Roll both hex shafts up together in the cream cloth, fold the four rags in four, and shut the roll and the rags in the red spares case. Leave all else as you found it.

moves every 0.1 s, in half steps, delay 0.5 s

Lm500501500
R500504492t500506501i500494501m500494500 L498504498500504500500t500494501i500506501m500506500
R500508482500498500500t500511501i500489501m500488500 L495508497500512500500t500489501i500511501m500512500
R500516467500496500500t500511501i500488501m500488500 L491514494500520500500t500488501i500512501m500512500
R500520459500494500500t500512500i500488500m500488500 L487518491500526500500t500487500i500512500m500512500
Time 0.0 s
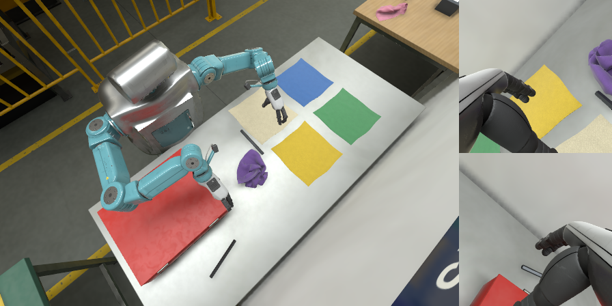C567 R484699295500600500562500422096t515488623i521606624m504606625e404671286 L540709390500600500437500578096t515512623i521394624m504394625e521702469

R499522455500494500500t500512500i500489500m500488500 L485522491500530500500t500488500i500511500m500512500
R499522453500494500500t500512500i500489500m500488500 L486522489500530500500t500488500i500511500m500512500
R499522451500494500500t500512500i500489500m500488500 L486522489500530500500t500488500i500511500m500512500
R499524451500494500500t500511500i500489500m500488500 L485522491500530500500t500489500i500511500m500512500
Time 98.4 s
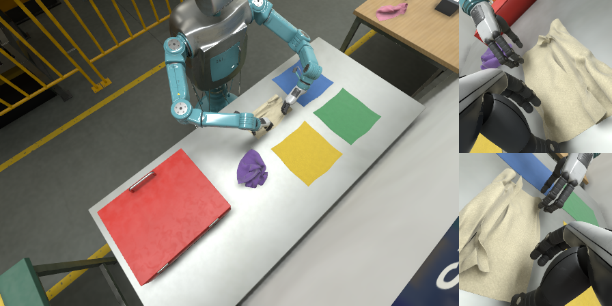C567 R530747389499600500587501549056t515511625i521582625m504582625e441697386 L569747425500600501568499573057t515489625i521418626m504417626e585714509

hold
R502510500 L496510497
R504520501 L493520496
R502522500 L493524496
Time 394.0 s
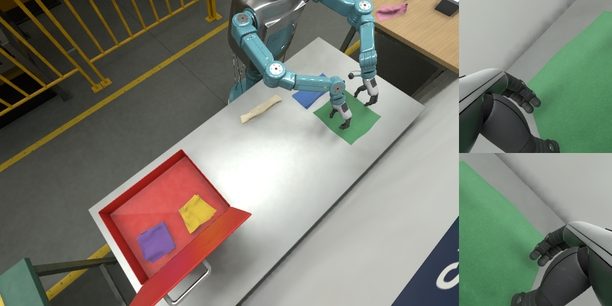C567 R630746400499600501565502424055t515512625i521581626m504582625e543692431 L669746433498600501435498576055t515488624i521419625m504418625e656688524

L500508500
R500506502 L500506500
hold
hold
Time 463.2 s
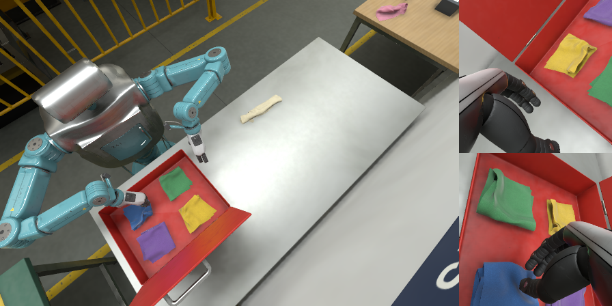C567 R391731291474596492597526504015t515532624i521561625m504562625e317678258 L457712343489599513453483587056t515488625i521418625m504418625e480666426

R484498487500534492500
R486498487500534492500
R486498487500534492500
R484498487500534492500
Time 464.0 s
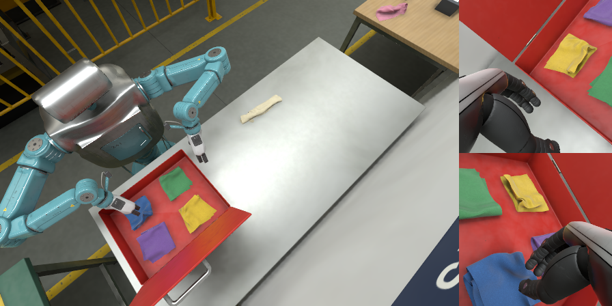C567 R385730286485599502589514456016t515531624i521562625m504562625e307680258 L457712343489599513453483587056t515488625i521418625m504418625e480666426

R496498497500508498500
hold
R500500500
hold
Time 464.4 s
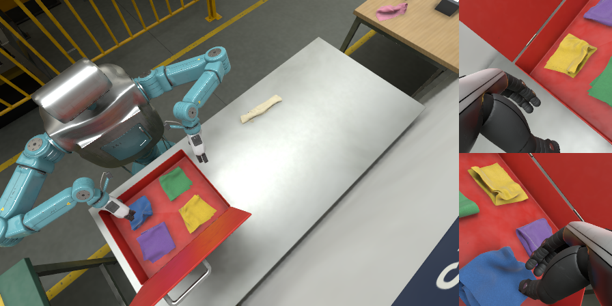C567 R383730283493600505577508436016t515531624i521562625m504562625e304680259 L457712343489599513453483587056t515488625i521418625m504418625e480666426

hold
R500504500498492498500t500495500i500505500m500505500
R500510502497484495500
R498516502495476493500
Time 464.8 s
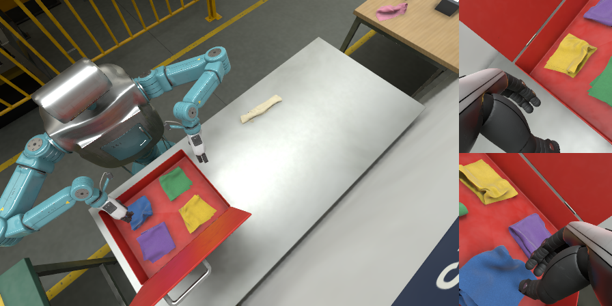C567 R382729282495600505571507430016t515531624i521562625m504562625e303680259 L457712343489599513453483587056t515488625i521418625m504418625e480666426

R498518502495472493500i500502500
R498518502496470491500
R498518502498470491500
R498518502496470491500
R497518504496470491500
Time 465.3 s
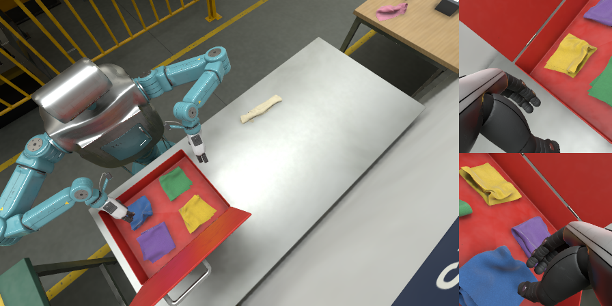C567 R382731282497600503577505436024t515527624i521566625m504567625e301681259 L457712343489599513453483587056t515488625i521418625m504418625e480666426

R497518504496470491500
R497518504496472491500
R498514502497478493500
R498512500499484496500
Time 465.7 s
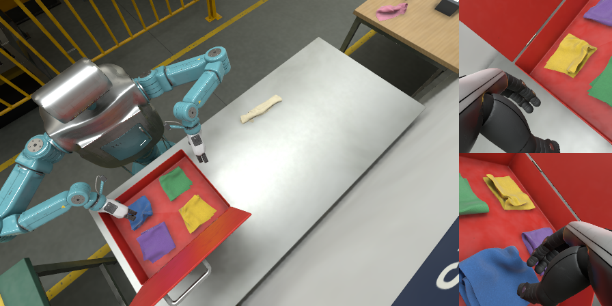C567 R382735283502600500589498454026t515526624i521567625m504567625e293684261 L457712343489599513453483587056t515488625i521418625m504418625e480666426

R500520500
R500532500
R500536500500500500500
R502534500
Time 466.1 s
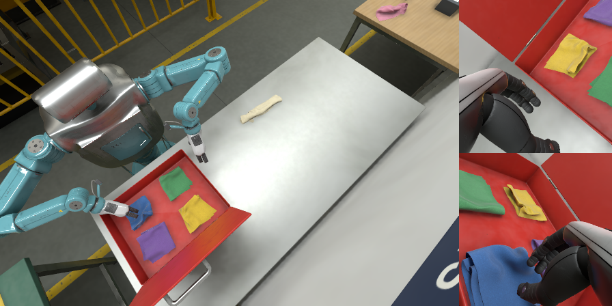C567 R381738283509600498596491474026t515526624i521567625m504567625e286686264 L457712343489599513453483587056t515488625i521418625m504418625e480666426

R504528501
R506524499e511506496
R507520497
R507514497
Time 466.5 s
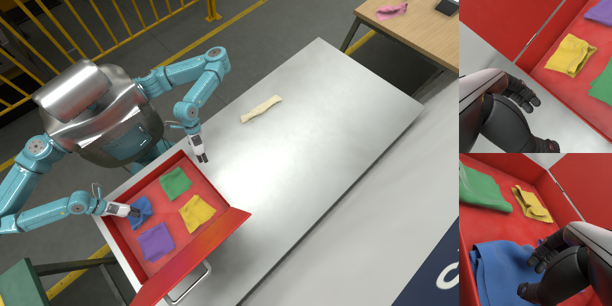C567 R381743283510599498597490479026t515526624i521567625m504567625e284687265 L457712343489599513453483587056t515488625i521418625m504418625e480666426

R504510499
R504506501
hold
Rt501501500
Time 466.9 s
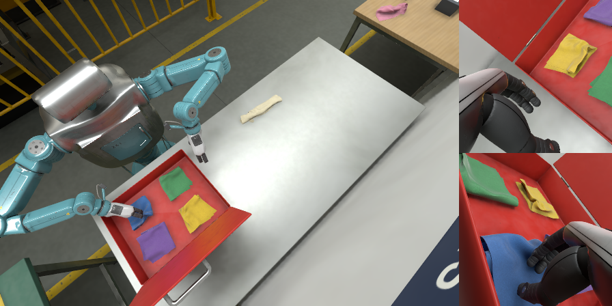C567 R382749283510599498597490479026t515526624i521567625m504567625e286690264 L457712343489599513453483587056t515488625i521418625m504418625e480666426

L500500500
Rt502502500
hold
Ri500511500m500510500
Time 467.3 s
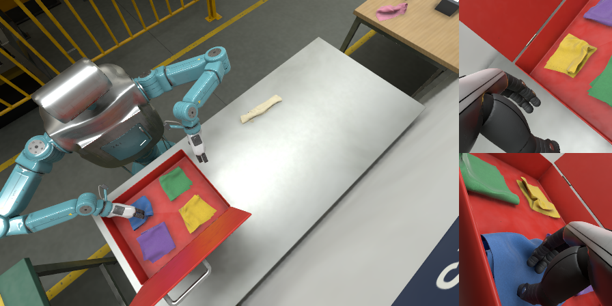C567 R383751283510599498597490479027t514525624i521567625m504567625e287691264 L457712343489599513453483587056t515488625i521418625m504418625e480666426

Ri499515502m500514503
Ri500515501m500515503
Ri500516500m500516502
Ri500516499m500516501
Ri500513499m500516500
Ri500510499m500516499
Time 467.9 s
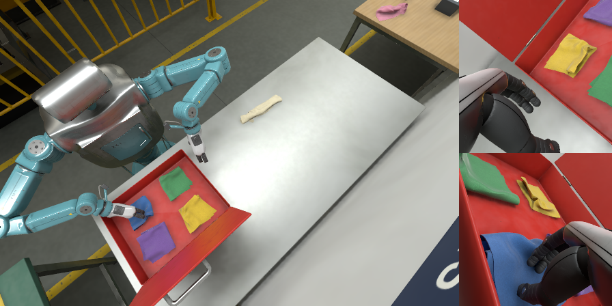C567 R383751283510599498597490479029t514526624i521570625m504570625e287691264 L457712343489599513453483587056t515488625i521418625m504418625e480666426

Ri501509498m500514497
Ri501509498m500513497
Ri501507498
hold
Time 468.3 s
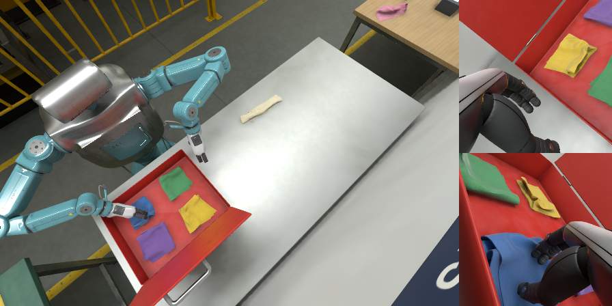C567 R383751283510599498597490479047t515528624i521590627m504589628e287691264 L457712343489599513453483587056t515488625i521418625m504418625e480666426

Ri500504499
hold
Ri500503499
Ri500504499
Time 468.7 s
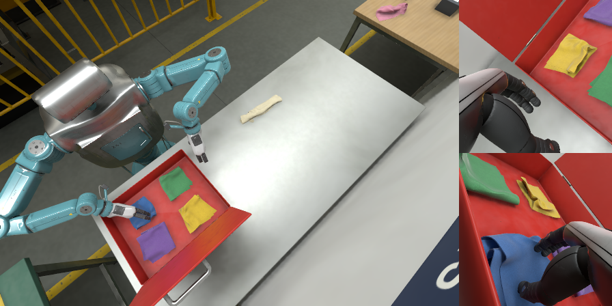C567 R383751283510599498597490479060t515529624i521601625m504606626e287691264 L457712343489599513453483587056t515488625i521418625m504418625e480666426

hold
R498500500
R498492500
R500484500
R500476500
R502470498501502504500
R505464497502504509500
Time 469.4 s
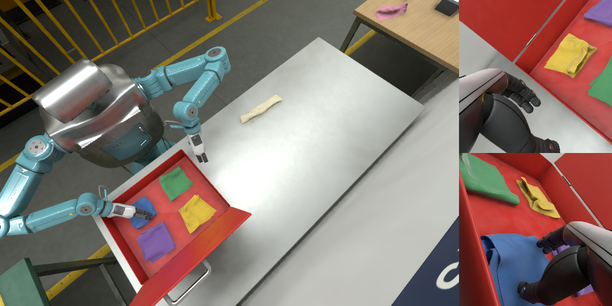C567 R383751283510599498597490479067t515528624i521609623m504611625e287691264 L457712343489599513453483587056t515488625i521418625m504418625e480666426

R509456496504508511500
R511450494503512515500
R511450496505518515500
R511454498507522514500e542468486
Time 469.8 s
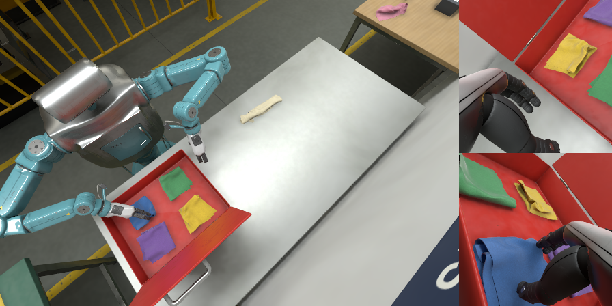C567 R383747283510599498597490479067t516528624i521609623m504611625e287690264 L457712343489599513453483587056t515488625i521418625m504418625e480666426

R511460498508526512500
R513462498508526512500
R513464498508526510500
R513464498508526510500
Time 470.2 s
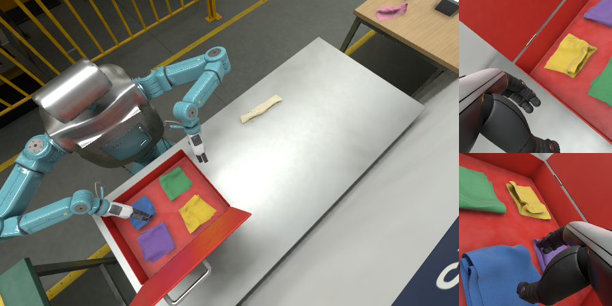C567 R385737282501600500596499472067t516527624i521609623m504611625e292685262 L457712343489599513453483587056t515488625i521418625m504418625e480666426

R509470498508522510500
R506480499505514507500
R504490499502508502500
R502496500
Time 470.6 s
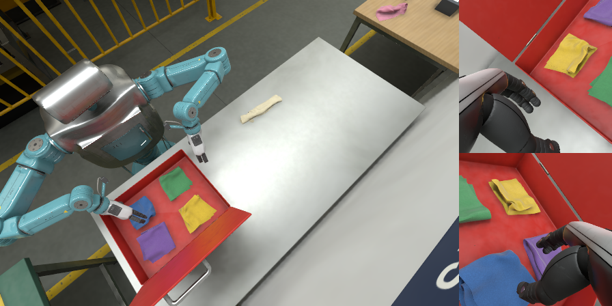C567 R387729282493600507589510455067t516527624i521609623m504611625e300679259 L457712343489599513453483587056t515488625i521418625m504418625e480666426

R500500500500500500500
hold
hold
R505498507t499481500i500493502m500491500 L485504491t500503500i500497500m500497500e501490486
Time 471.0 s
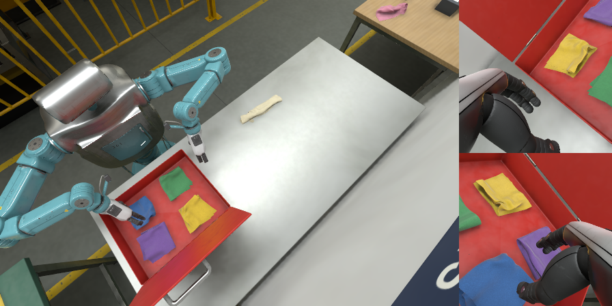C567 R388724282488599513581517444067t516527624i521609623m504611625e307675258 L457712343489599513453483587056t515488625i521418625m504418625e480666426

R509496514502500500500i500487502m500485500 L469508482e502480470
R514494521i500488502m500486500 L455512471502500500500t500503500e505482446
R517496526502500502500i500490499m500488500 L448514465e505484436
R519494528i500491499m500488500 L444514463502500502500
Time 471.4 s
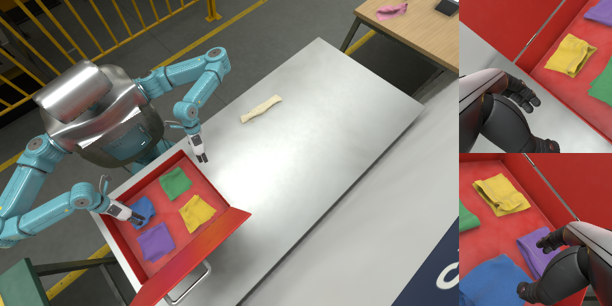C567 R388723282488599513581517443067t516527624i521609623m504611625e307675258 L457712343489599513453483587056t515488625i521418625m504418625e480666426

R519492530t500502500i500501500m500499500 L442514462
R517492530502498500500t501511499i500496501m500498500 L440514462502500502500
R517494530t500499500i500495500m500497500 L442514462
R519494528502500502500t500504500i500493500 L442514462
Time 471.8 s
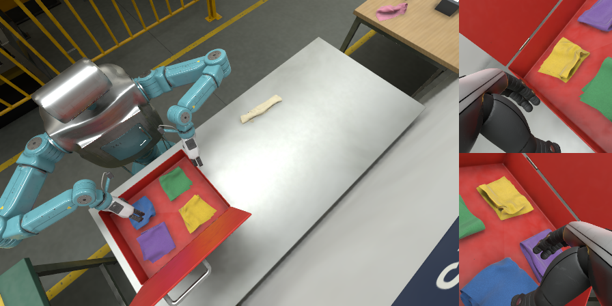C567 R390722285488598514581518443071t515510624i521595626m504596625e310674258 L450714339488598514453483586061t515491625i521415625m504415625e481663420

R519492528t500494500i500498499 L444512464500500502500e480490427
R514494521502500500500t500496500 L455510471e481488443
R509496514m500499500 L471508480
R504498509 L485504491
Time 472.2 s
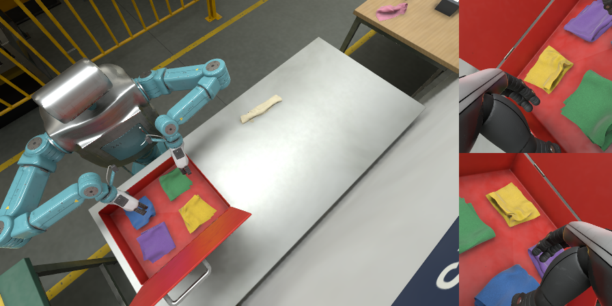C567 R394721291487598514581519444060t515514624i521589626m504590625e318673258 L438717331487598515453481586062t515492625i521415625m504415625e480661404

hold
hold
hold
hold
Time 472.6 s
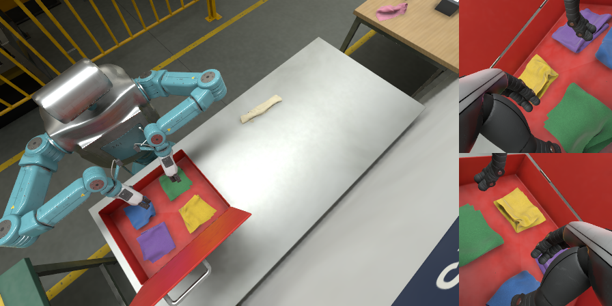C567 R397720296486598515581520444061t515510624i521585625m504586625e325672259 L428719324487598515453480586062t515492625i521415625m504415625e477658389

hold
L502500500
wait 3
B500502500
B500506500
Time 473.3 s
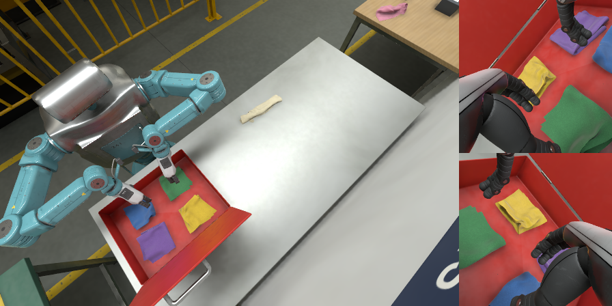C567 R398719297486598516581520444062t515509624i521585625m504585625e326671259 L427720323486598515453480586062t515492625i521415625m504415625e476658387

B499513500
B498520500
B498527500
B498533500
L502500500 B497539500
B497544500
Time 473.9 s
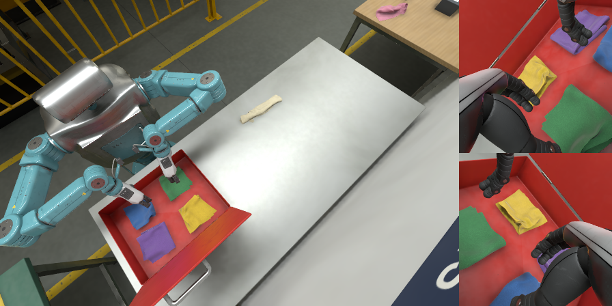C567 R398720298486598516581520444062t515509624i521585625m504585625e327671260 L427720324486598515453480586062t515492625i521415625m504415625e477658388

B496549500
B496554500
B496559500
B496563500
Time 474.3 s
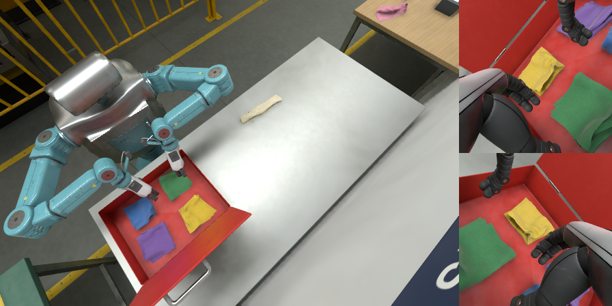C567 R406720306486598516581520444062t515509624i521585625m504585625e334671267 L435719332487598515453480586062t515492625i521415625m504415625e485658395

B495565500
R500500500 B495568500
B495570500
B495571500
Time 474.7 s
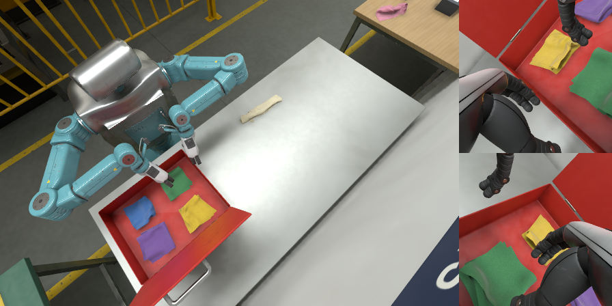C567 R422720321486598516581520444062t515509624i521585625m504585625e350671282 L451719347486598515453480586062t515492625i521415625m504415625e500658410

B495571500
B495571500
B495571500
B495570500
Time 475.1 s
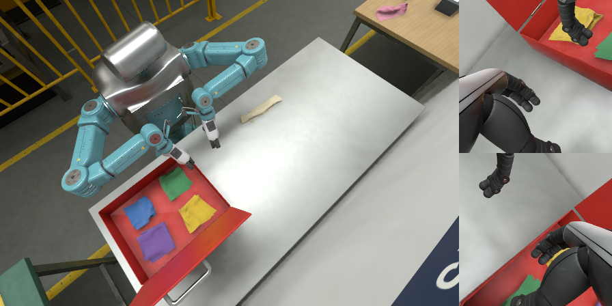C567 R442720340486598516581520444062t515509624i521585625m504585625e370671302 L471719367486598515453480586062t515492625i521415625m504415625e521658430

B495568500
B495565500
B496561500
B496558500
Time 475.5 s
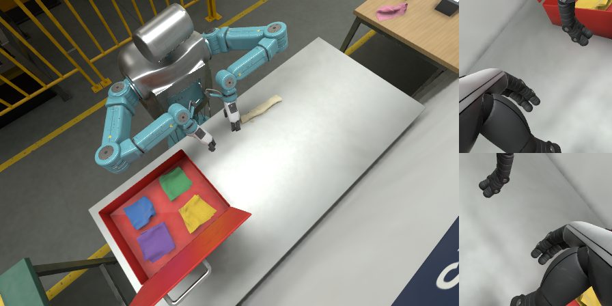C567 R465720362486598516581520444062t515509624i521585625m504585625e393671324 L494719388486598515453480586062t515492625i521415625m504415625e543658452

B496554500
B496549500
B497543500
B497538500
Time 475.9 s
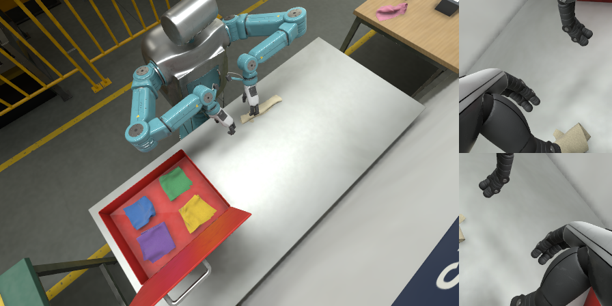C567 R487720383486598515581520444062t515509624i521585625m504585625e415671345 L516719409486598515453480586062t515492625i521415625m504415625e565658473

L498500498502498500500 B498532500
B498525500
L498500500500500500500 B499519500
L498500500 B499512500
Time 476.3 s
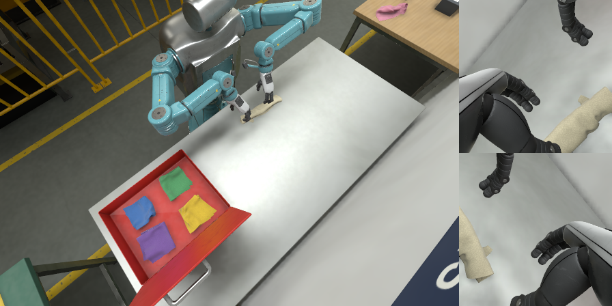C567 R504719400486598515581520444062t515509624i521585625m504585625e432671361 L533719426486598515453480586062t515492625i521415625m504415625e582658490

B500505500
hold
hold
hold
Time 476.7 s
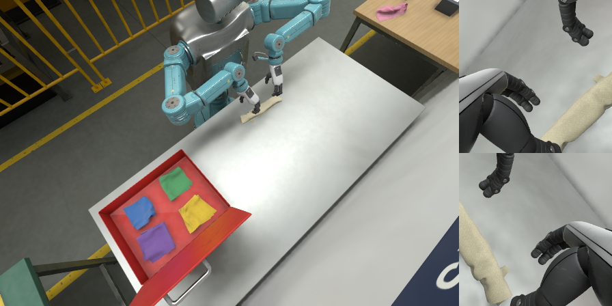C567 R514719410486598515581520444062t515509624i521585625m504585625e442671371 L543719436486598515452480586062t515492625i521415625m504415625e592658499

hold
hold
hold
R501512504498504498500 L502512498498504498500
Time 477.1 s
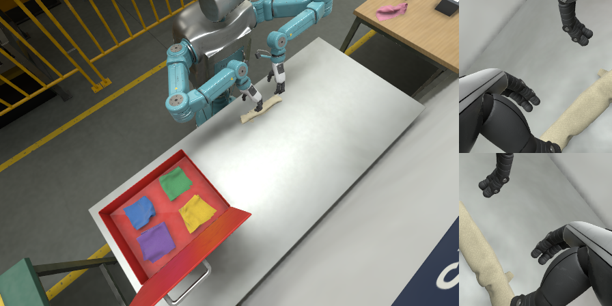C567 R516720412486598515581520444062t515509624i521585625m504585625e445671374 L546719438486598515453480586062t515492625i521415625m504415625e595658502

R500526508496508497500 L504526499496508497500
R502540511493512496500 L509540498495512495500
R502548513491514494500 L511548498491514494500
R501552515491512492500 L509552498491512494500
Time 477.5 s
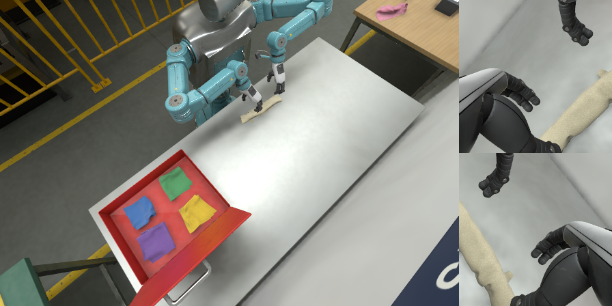C567 R516720412486598516581520444062t515509624i521585625m504585625e444671374 L545719438486598515453480586062t515492625i521415625m504415625e595658502

R502552513491510492500 L505552497491510494500
R500552508491506492500 L502552498489506492500
R501552506489502492500 L500554500489502492500e502532490
R499552504489500494500 L498552502489500494500e498532487
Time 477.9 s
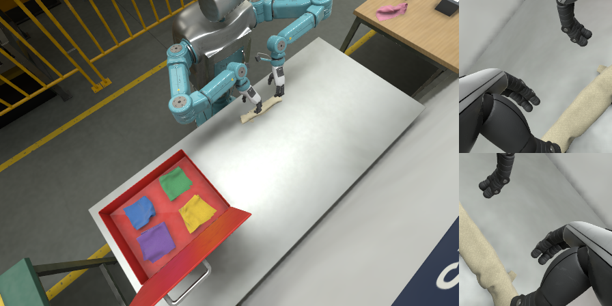C567 R517726414489599513577516439062t515509624i521585625m504585625e447674374 L547726438490599513458484589062t515492625i521415625m504415625e596661502

R500550502491500494500e511528504 L496550501491500494500
R500540502e507520504 L498540502495500497500
R500530502496500497500 L498528500496500497500
R500524500 L500524500
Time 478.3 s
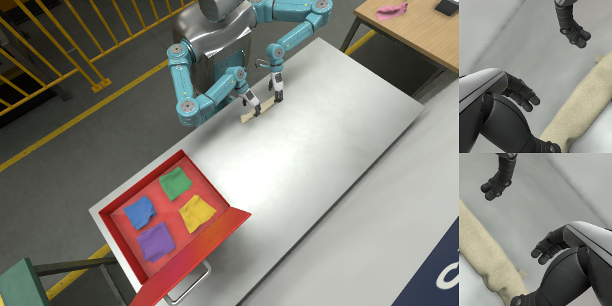C567 R517737416496600507574508433062t515509624i521585625m504585625e451681374 L548737437496600507463492592062t515492625i521415625m504415625e597669502

R500524500 L500526500
R500524500 L500522500
R500520500 L500520500
R500514498 L500514500
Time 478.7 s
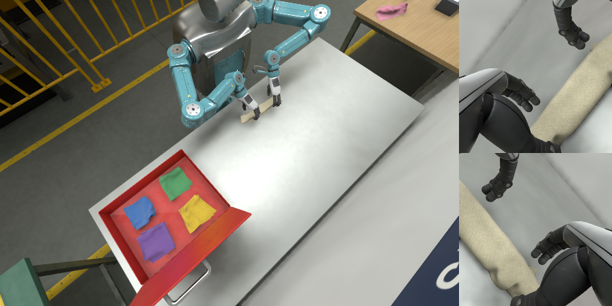C567 R517746416499600502574502433062t515509624i521585625m504585625e453686375 L548746437499600501463498593062t515492625i521415625m504415625e597676500

R500510500 L500510500
hold
R500502500
hold
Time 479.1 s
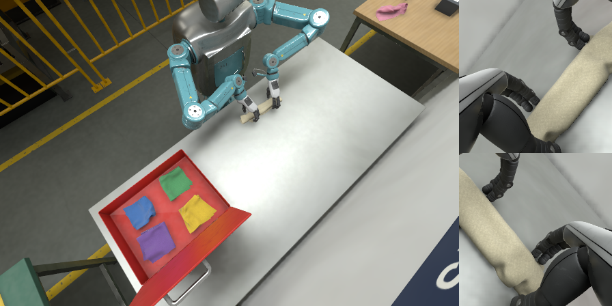C567 R517751416500600501574501433062t515509624i521585625m504585625e454690376 L548751437500600501463499593062t515492625i521415625m504415625e597680499

hold
hold
hold
hold
hold
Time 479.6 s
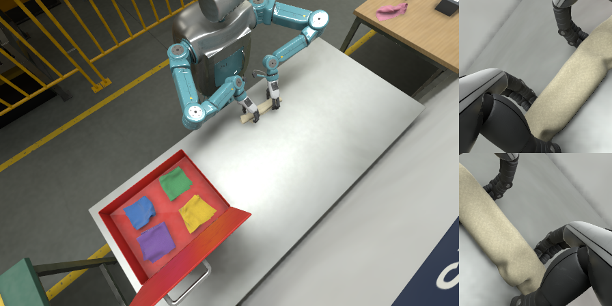C567 R518753416500600500574500433062t515509624i521585625m504585625e454691376 L548753437500600501463499593062t515492625i521415625m504415625e597681499

hold
R500504500t500505500i500494500m500495500 L498502498t500495500i500505500m500505500
L498504498
R500504502t500505500i500494500 Li500505500m500505500
R500504502t500504500i500495500m500496500 L500504502500500500500t500496500i500505500m500505500
Rt500504500i500495501m500496501 Lt500496500i500505500m500505500
Rt500504500m500496501 Lt500496500i500505500m500505500
Rt500504500i500495500m500496500 Lt500496500i500505500m500505500
Rt500504500i500494500m500495500 Lt500495500i500505500m500505500
Rt500504500i500494500m500495500 Li500505500m500505500
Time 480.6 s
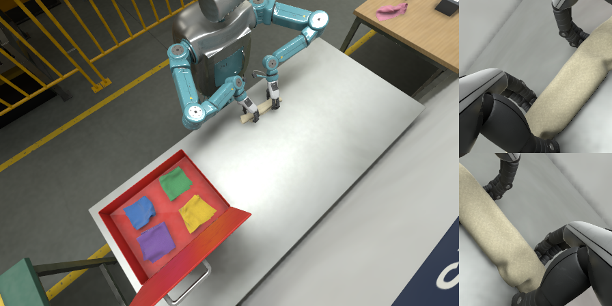C567 R518753416500600500574500433053t515513624i521580625m504581625e454692376 L548753437500600501463499593053t515487625i521420625m504419625e597682498

Rt500504500i500494500m500496500 Lt500495500i500505500m500505500
Rt500504500i500493499m500495500 Lt500494500i500505500m500505500
Rt500504500i500492499m500495500 Li500505500m500505500
Rt500504500m500495500 Lt500494500i500506500m500505500
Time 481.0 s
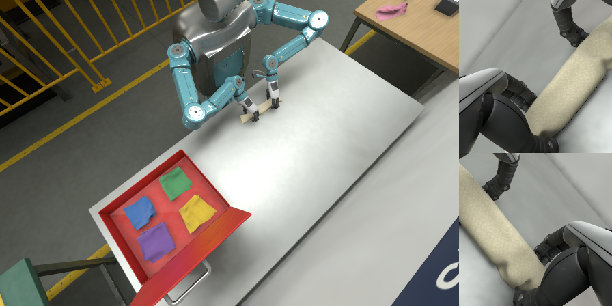C567 R518753416500600500574500433045t515517624i521576626m504577625e454692376 L548753437500600500463500593045t515485625i521425625m504425625e597682498

Rt500500499i500499500m500495500 Lt500493500i500506500m500505500
Rm500495500 Lt500492499i500507499m500505500
Rm500495500 Lt500496499i500508499m500506500
Rm500495500 Li500509499m500506499
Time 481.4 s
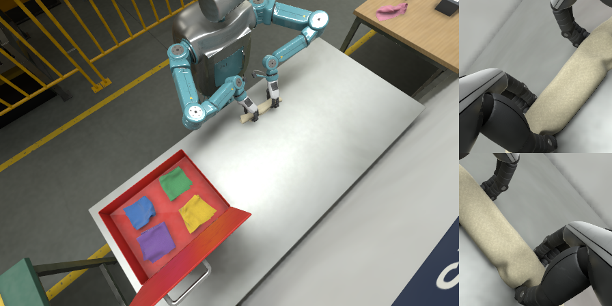C567 R518753416501600500574500433036t515521624i521571626m504572625e454692376 L548753437500600500463499593036t515481625i521430626m504431625e597682498

Rt500500501m500495500 L500504500m500506499
Ri500498500m500499500 Li500508499m500506499
Rt500509499i500493499m500498499 Li500508499m500505500
Rt501517497i500488497m500496498 Li500508499m500505500
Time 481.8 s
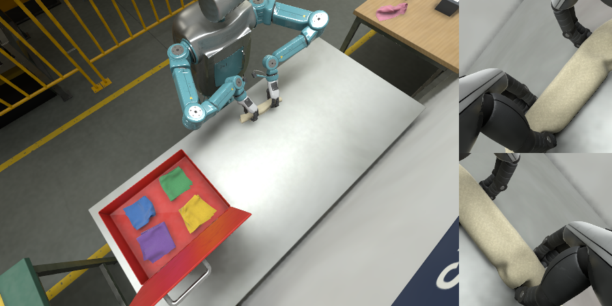C567 R518753416500600500574500433033t515520624i521570626m504567625e454692376 L548753437500600500463500593030t515479625i521432626m504436626e597682498

Rt501521495i499486496m500493498 Li500508499m500506500
Rt501518496i499489497 Li500508499m500506499
Rt501514497m500495499 Li500508499m500506499
R500500500t501512497i500492498m500495499 L500502502i500507499m500505500
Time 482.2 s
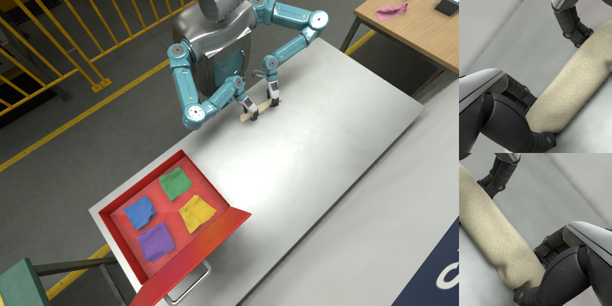C567 R518753416500600500574500433034t515518625i521570626m504563625e454692376 L548753437500600500463500593024t515479625i521438626m504442625e597682498

R500496500t501513497i500491498 L500498502i499508498
R500494498t501514496i500490497m500494498 L500494502t500489499i499506498m501502499
R500492498m501493498 L500492500t500481496i498510496m501504497
R500488500t500515496i500489497 L500488500t501474494i498514494m501506496
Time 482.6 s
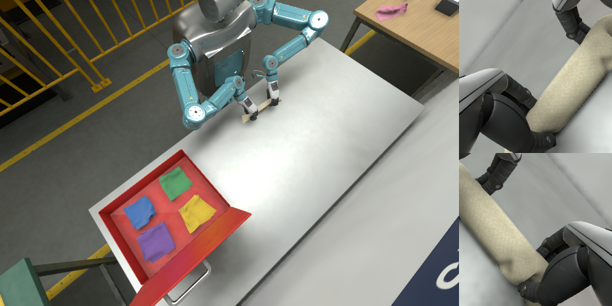C567 R518753416500600501574501433015t516530623i521561624m504559624e454692376 L548753437500600500463500593018t515479625i522444626m504448626e597682498

R500484500 L500484500t501474493i498516493m500508496
R500482500t500516495i499488496m500493497 L500482500m500508496
R500480500t500517495m500492497 L500482500
R500478500 L500478500i501517494e500480502
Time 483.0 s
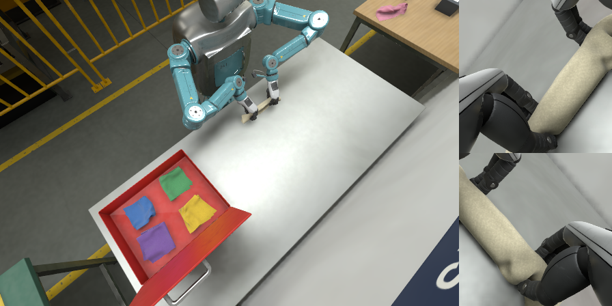C567 R518752416500600501574501433014t516530623i521561625m504558624e454691376 L548752437500600501463499593016t516480625i522448626m504452626e597681498

R498478500 L500476500e500478502
R498478500 L500478502e501482504
R500480500 L502480502t501475494m502509496e501486504
R500486500 L502486500
